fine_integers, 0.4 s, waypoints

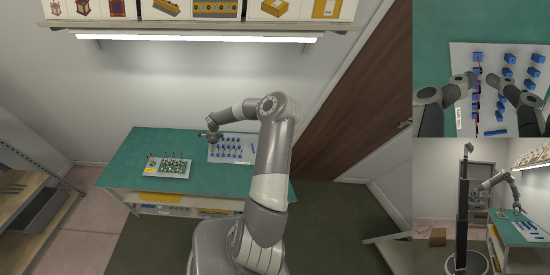R 667 18 134, 16 -4 -99, 97 -19 17, 13, tips 0 -19 176, 30 124 157, 0 17 178, -30 124 157. Base. Head -7 46. Camera 20 147 897, 69 -9 -72, -12 -99 0
66690,1779,13355,23206,19104,1521,1309,0,-1914,17558,3034,12430,15709,0,1724,17817,-3034,12439,15693,0,0,0,-1234,7991

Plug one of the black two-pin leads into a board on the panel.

66908,1835,11017,23123,19198,1527,1330,0,-1960,17573,3034,12439,15699,0,1670,17810,-3034,12397,15723,0,0,4,-1235,7985
